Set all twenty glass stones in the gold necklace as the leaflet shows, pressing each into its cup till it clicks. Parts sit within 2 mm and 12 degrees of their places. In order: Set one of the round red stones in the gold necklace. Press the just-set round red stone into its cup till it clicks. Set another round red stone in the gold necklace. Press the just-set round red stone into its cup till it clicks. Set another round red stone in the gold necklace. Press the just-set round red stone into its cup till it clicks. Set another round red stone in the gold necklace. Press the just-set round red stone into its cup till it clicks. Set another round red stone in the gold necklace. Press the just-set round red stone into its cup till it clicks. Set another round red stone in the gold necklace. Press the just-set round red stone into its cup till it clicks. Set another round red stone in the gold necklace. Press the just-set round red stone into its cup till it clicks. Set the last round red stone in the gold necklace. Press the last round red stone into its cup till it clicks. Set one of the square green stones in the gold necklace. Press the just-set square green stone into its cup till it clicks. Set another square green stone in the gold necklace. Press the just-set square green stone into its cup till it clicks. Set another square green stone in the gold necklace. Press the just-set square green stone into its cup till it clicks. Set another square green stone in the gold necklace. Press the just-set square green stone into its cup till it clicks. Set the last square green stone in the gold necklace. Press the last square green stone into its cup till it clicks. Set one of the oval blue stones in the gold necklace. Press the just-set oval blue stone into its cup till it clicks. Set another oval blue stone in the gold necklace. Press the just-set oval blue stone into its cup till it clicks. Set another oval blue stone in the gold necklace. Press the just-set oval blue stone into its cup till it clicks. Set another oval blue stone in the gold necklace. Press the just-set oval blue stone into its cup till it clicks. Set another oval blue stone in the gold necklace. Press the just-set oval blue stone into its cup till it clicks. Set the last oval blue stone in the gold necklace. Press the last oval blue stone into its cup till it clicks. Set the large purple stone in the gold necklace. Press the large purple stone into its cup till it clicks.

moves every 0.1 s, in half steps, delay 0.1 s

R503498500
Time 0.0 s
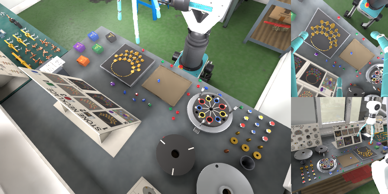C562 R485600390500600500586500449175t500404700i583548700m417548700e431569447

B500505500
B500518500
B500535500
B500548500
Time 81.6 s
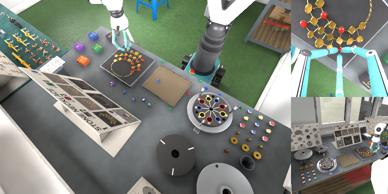C562 R461653411500600500414500551009t500489700i510506699m491506700e459584499

R503506500t500505500i496497500m505497500
R503512500t500505500i496497500m504497500
Rt500504500i495498500
R503506500t500505498i494497498m507495497
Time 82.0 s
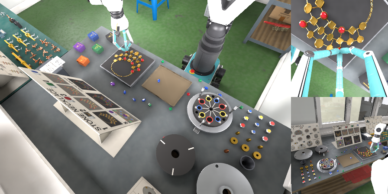C562 R461654411500600500414500551000t500494700i506503700m495503700e459584499

Rt500508496i491495495m511493495
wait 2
R502504499t500506498
R503502498498500501500t500505498i492495497m509494496
R504490489496500501500t500491501i505503500m496502500
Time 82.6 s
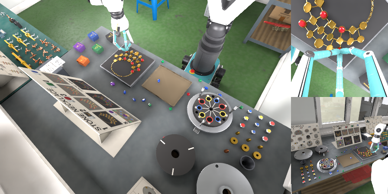C562 R461654411500600500414500551000t500496699i505503699m495503700e459584500

R512478476494500502500t500472503i529517502m471516502
R522466449488502501500t500452502i539522502m462522502
R534460422487502502500t500460500i539522500m460523499e477486452
R543462396484502502500t500473498e472480429
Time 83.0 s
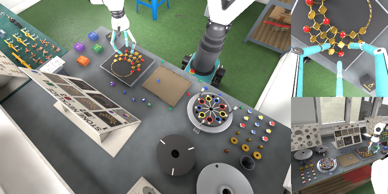C562 R462651406499600497414501552074t500456702i537522701m463521702e458584498

R548466380484502502500t500489498
R552472372484502502500
R554478368481502502500
R555482367481502502500
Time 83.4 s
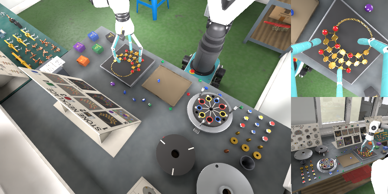C562 R469647387498599488415505552109t500439699i552530700m447531699e453580485

R555486367481502502500
R555488367481502502500e489484391
R554490365481502502500
R554490365481502502500
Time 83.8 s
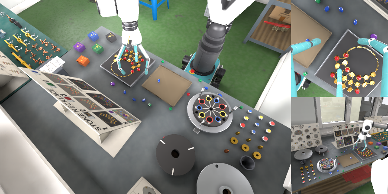C562 R478645366498598479416509553110t500439699i552530700m447531699e450578467

R555492367481502502500
R555494367481502502500
R554494368481502502500
R554496365481502502500e520498393
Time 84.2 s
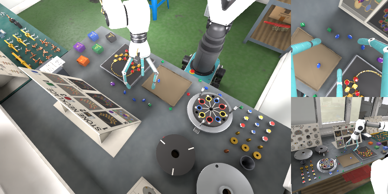C562 R486644344497595470416513553110t500439699i553530700m447531699e451576448

R554496365481502502500e524498395
R554498365481502502500e530500396
R555502367481502502500e532508399
R554504365481502502500e538510400
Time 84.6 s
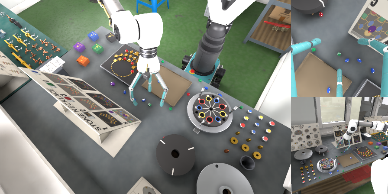C562 R494643322496592462417518552110t500439699i553530700m447531699e455575430

R554504368481502502500
R553504366480502500500
R554508368480502500500
R550512373481502502500
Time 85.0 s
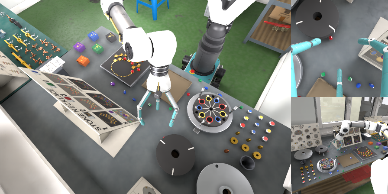C562 R502644300495588454417523551110t500439699i553530700m447531699e462576414

R547516383481502502500
R540518406484502502500
R530520430486502501500
R519514458488502501500
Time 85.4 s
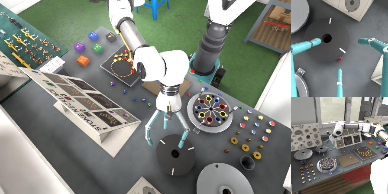C562 R509647282495584446418527550110t500439699i553530700m447531699e470579401

hold
hold
hold
hold
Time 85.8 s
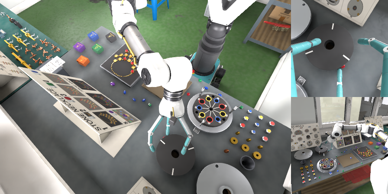C562 R510648278494582443418528549110t500439699i553530700m447531699e472581398

hold
R504512502
R504524502
R504530502
R503524500
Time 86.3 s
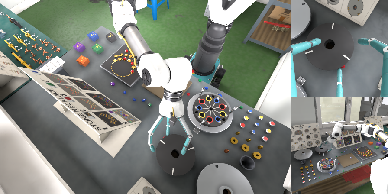C562 R510650278494582443418529549110t500439699i553530700m447531699e472582398

R504512495
R506504488
R508500484
R508500481
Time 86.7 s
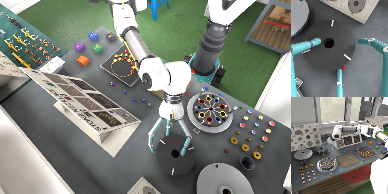C562 R511653277494582443418529549110t500439699i553530700m447531699e473584397

R499498486
R490498490
R481498494
R478498497
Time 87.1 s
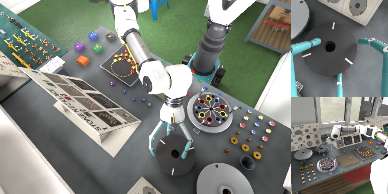C562 R511653275494582443418529549110t500439699i553530700m447531699e474584395

R478498497
R479496498
R479496498
R477496499
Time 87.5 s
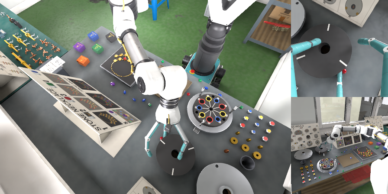C562 R507653274494582443418529549110t500439699i553530700m447531699e473585396

R478498497
R478498497
R478498497
R476496498
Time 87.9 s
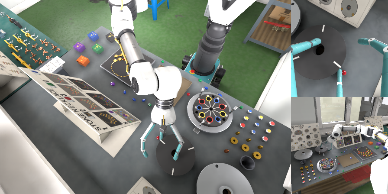C562 R503653274494582443418529549110t500439699i553530700m447531699e473585397

R476496498500500500500
R479496498
R489494498
R497488500
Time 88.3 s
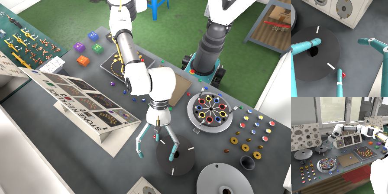C562 R499653273494582443418529549110t500439699i553530700m447531699e472586398

R503472500
R506458501
R504460502
hold
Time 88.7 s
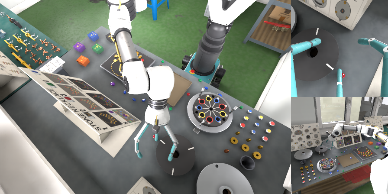C562 R498650273494582443418529549110t500439699i553530700m447531699e472585398

hold
R503496500
hold
hold
R503494500504506495500t500506500i496498500m505497500
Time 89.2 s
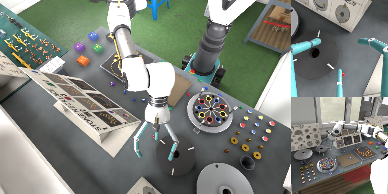C562 R498647273494582443418529549110t500439699i553530700m447531699e472583398

R502490503507514490500t500512500i491495500m510494500
R502486506511522484500t500512500i490494500m511494500e512488483
R502484513514526482500t500512500i490494500m511494500
R502484519516530481500t500512500i490494500m510494500
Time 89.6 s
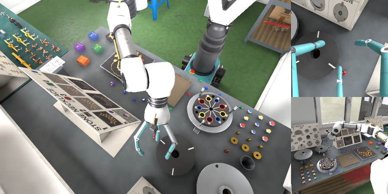C562 R498646274495584446423531556086t500451699i543525700m457525699e473583397

R501486524517534480500t500512500i490494500m510494500
R502490526518536481500t500512500i489494500m510494500
R502492526518536481500t500512500i489494500m510494500
R501496524518536481500t500503499i496498499m504498499
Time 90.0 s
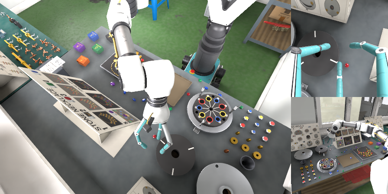C562 R498645278495589455439533572055t500467699i530517700m470517699e474580395

R499498526518536481500t500513497i483490495m517490496
R499500526518538484500t500502500i497498500m503498500
R502502526518538484500t500507499i491495498m508495498
R501506524519538486500t500496502i505503502m495503502
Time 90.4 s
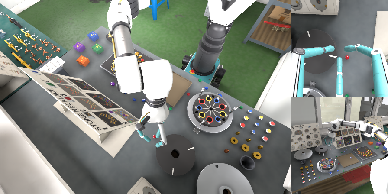C562 R498645282496594465457530585033t500476698i519511698m481511698e476579394

R501510524519538486500
R500514520520540487500
R502518516519540488500
R502520513520540490500
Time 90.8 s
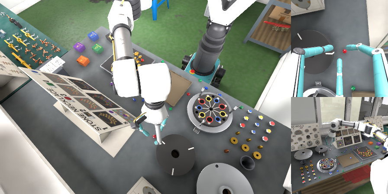C562 R498648286498597476479523595039t500474700i522513699m478513699e478579391

R502524509518540491500
R501526504520540493500
R503526500520540493500
R504524499519538496500
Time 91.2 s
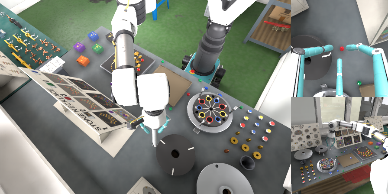C562 R497652288499599487501513599039t500474700i522513699m478513699e482580387

R503524498519538496500
R502520499516534498500
R502514499513530498500
hold
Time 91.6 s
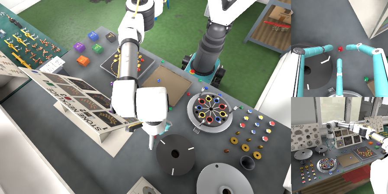C562 R498656288500600497521503598039t500474700i523513699m478513699e490582381

R503502500504510499500
hold
hold
hold
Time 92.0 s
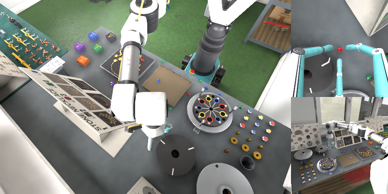C562 R498657288500600500527500596039t500474700i523513699m478513699e494583378

hold
R502510503t500505500i496498500m504498500
R501520504
R501528504501500502500t500505500m504498500
R500526503t500505500i497498500m504498500
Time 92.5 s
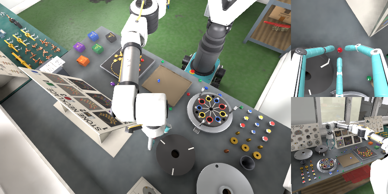C562 R497659289500600500527500596031t500478700i519511699m481511699e494584378

R501518502t500505500i497498500m504498500
Rt500505500i497498500m504498500
Rt500505500i497498500m504498500
Rt500505500i497498500m503498500
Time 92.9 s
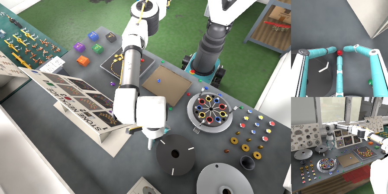C562 R497662289500600500527500596021t500484700i516509699m486509699e494585378

R504498502t500505500i497498500m503497500
Rt500505500i497498501m504497501
Rt500506499i497498500m504498500
Rt500501500i496498500m500500499
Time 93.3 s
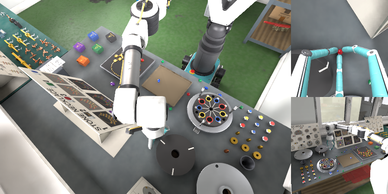C562 R497662289500600500527500596013t500489700i513507700m489506700e494585378

R502498503t500504499i495497498m505497498
Rt500506498i492496497m508495497
Ri493496497
hold
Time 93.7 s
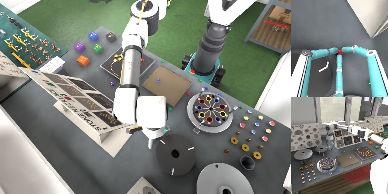C562 R497662289500600500527500596011t500490700i512507700m490506699e494585378

R501496502m507497498
R503490500t500505498i495497498
R502480503m506497498
R500470513
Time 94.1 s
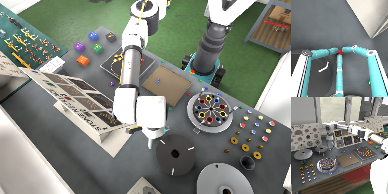C562 R497661289500600501527500596011t500490700i512507699m490506700e494585378

R490464527t500504499i495497498m505497498
R478462554
R464462579t500503499
R453466605
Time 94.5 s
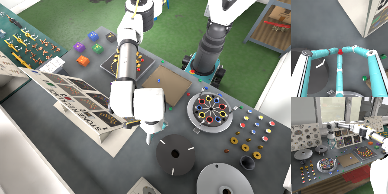C562 R495656293499600500527500596011t500490700i512507699m490506700e489583381

R447470619
R443476627
R442480630
R441482631
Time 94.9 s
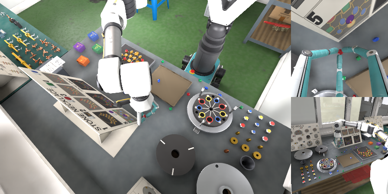C562 R486652311499600500527501596011t500490700i512507699m490506699e473580397

R441484631
R441486631
R441490631
R442492633e453498627
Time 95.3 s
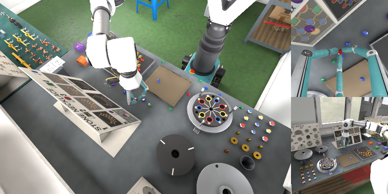C562 R476650331499600499527501596011t500490700i512507699m490506699e460580417

R442492633
R441494631
R441494631
R441496631
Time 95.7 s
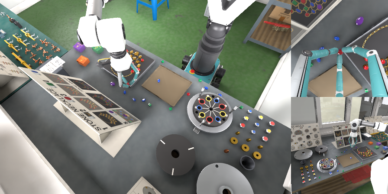C562 R466649352499600500527500596011t500490700i512507699m490506699e452579437

R441496631
R441498631
R441500629
R443502625
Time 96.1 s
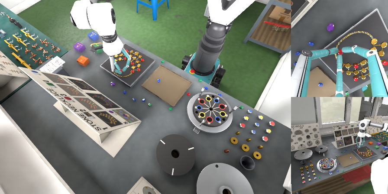C562 R456649372500600500527500596011t500490700i512507699m490506699e450580459

R449504615
R457506597
R469508573
R483506545
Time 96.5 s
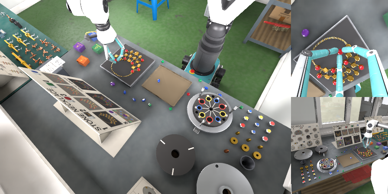C562 R448650390500600500527500596011t500490700i512507699m490506699e452582477

hold
R499498508
hold
hold
hold
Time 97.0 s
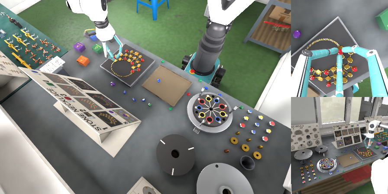C562 R446651394500600500527500596011t500490700i512507699m490506699e453583482

R501508502
R501520502
R501526502
R501522502
R503514500
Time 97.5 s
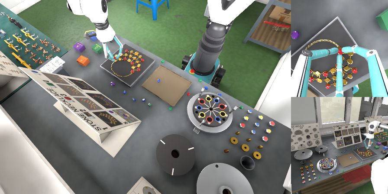C562 R446654394500600501527500596011t500490700i512507699m490506699e453583482

hold
hold
hold
hold
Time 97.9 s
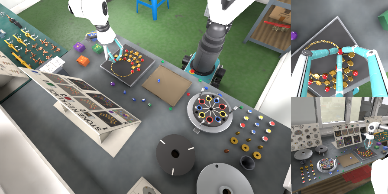C562 R446656394500600500527500596011t500490700i512507699m490506699e453584482

Rt500502499i497499499m502498499
Rt500501500i500500501m500500501
Rt500499500i501500500m499501500
Rt500498500i502501500m499501500
Rt500498499i502501499m498501499
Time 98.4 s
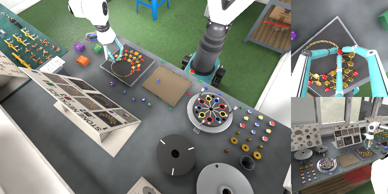C562 R446656394500600500527500596013t500489700i513507700m489506700e453584482

Rt500498500
Rt500497500i499500500
hold
R501490502
R501476502
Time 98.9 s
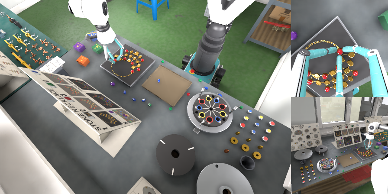C562 R446656394500600500527500596018t500485699i514508699m487507699e453584483

R500472503
R502476503
hold
hold
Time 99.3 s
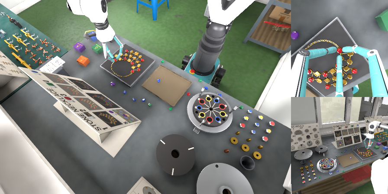C562 R445653394500600500527500596018t500485699i513508699m487507699e453583483

hold
hold
Rt500505500i496497500m504498500
R501498502
R503500500t500505500i496497500m504498500
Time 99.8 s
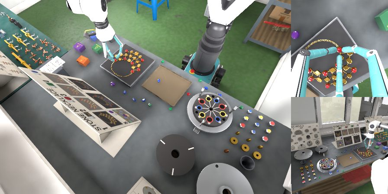C562 R445652394500600500527500596013t500488699i511506699m489506699e453583483

Rt500505500i496498500m504498500
R503500500t500505500i496498500m504498500
R503500500t500505500i496498500m504498500
R503506500t500504500i496498500m504498500
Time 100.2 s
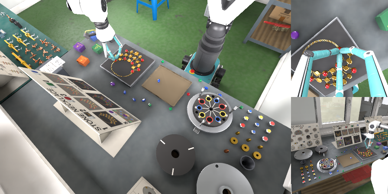C562 R445653394500600500527500596001t500494700i506504700m493504699e453583483

R503512500i496497500m504497500
Rt500505498i495496498m505497498
Rt500509496i489493495m510494495
R501504502499500498500
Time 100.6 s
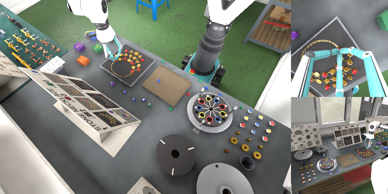C562 R445654394500600500527500596000t500495700i506504700m495504700e453583483

Rm509494496
hold
hold
R512490493i490494496
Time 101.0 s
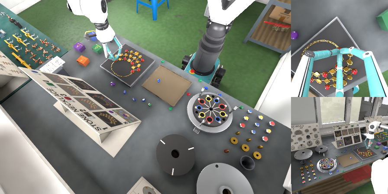C562 R445654394500600500527500596000t500496699i505504700m495504699e453583483

R525478487503498500500t500501499i496497497m503497498e495490484
R555466469503496500500t500489500i507504499m492504500e492484466
R581460455503494500500t500481500i514508499m485508500
R606462441504494499500t500483501i515509501m485509501
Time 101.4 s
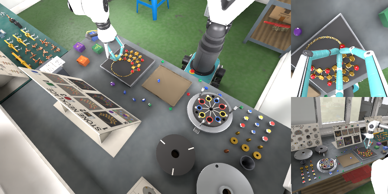C562 R450651392500600501526499597008t500489699i508505699m491505699e452582481

R618470435506494501500
R626476429507494500500
R630482426504494499500i501500500m499500500
R632486427504494499500e497488385
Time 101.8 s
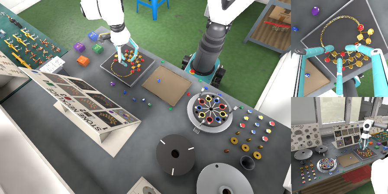C562 R467647382500600504523496597036t500476700i521512700m479512700e450580468

R632490427504494499500e503486380
R632492427506494498500e510486373
R632496427506494498500e518492370
R632498427505494496500e525496369
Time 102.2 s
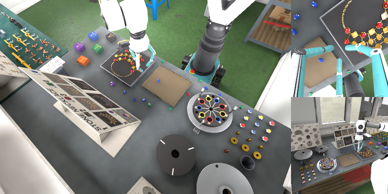C562 R488646370500600507520494598036t500476700i521512700m479512700e451578449

R632502427503494498500e534498368
R632506427503492498500e541498370
R632510427504494499500
R632514427504494499500
